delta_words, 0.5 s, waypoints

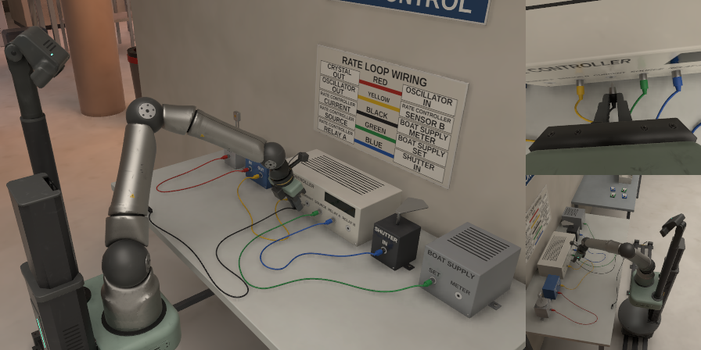R 102 791 1335, 36 89 28, 59 1 -81, 12. Base. Camera 846, 0 46 89, 100 0 0

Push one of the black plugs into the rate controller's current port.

R right 16 away 12 tipaway 1 tipright 1 close 12 B500500500
